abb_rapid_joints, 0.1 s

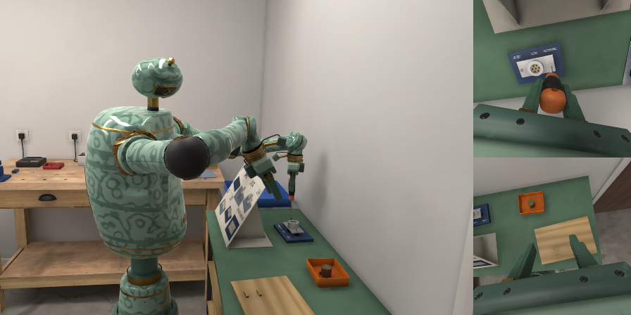R joints 110 57 -93 129 108 -94 -93, 438 -200 354, 46 12 -88, 25 -97 0, 59. L joints 68 36 -46 62 105 -131 -129, 568 364 203, -2 1 -100, 19 98 1, 32. Torso joints 428. Base. Camera 343 -1260 686, -2 98 -21, 100 2 4
T_ROB_R: MoveAbsJ [110.3,57.4,-92.6,129.3,107.9,-93.5,-92.6], vmax, fine, tool0;
T_ROB_R: g_MoveTo 58.6;
T_ROB_L: MoveAbsJ [67.7,35.6,-45.8,61.7,105.0,-131.4,-129.0], vmax, fine, tool0;
T_ROB_L: g_MoveTo 31.9;
Set_torso [428.3];
Set_base [0.0,0.0,0.0];

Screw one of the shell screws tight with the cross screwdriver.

T_ROB_R: MoveAbsJ [110.2,57.5,-92.6,129.3,107.9,-93.5,-92.6], vmax, fine, tool0;
T_ROB_L: MoveAbsJ [68.9,36.5,-48.7,61.5,106.4,-129.4,-101.9], vmax, fine, tool0;
T_ROB_L: g_MoveTo 0.0;
